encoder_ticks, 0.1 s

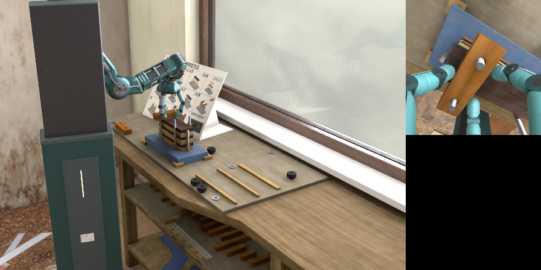R joints 77 25 84 44 -106 102, 256 -402 173, 3 1 -100, -96 -27 -3, 53, tips 0 -36 153, 30 17 152, -30 17 152. Torso joints 788. Base. Camera -1848 64 926, 89 -26 -37, -28 -96 0
2920,2332,3007,2548,845,3204,53,0,-36,153,30,17,152,-30,17,152,788,0,0,2048

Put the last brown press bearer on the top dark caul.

2920,2343,3052,2560,805,3246,54,0,-36,153,31,18,152,-30,18,152,788,0,0,2048
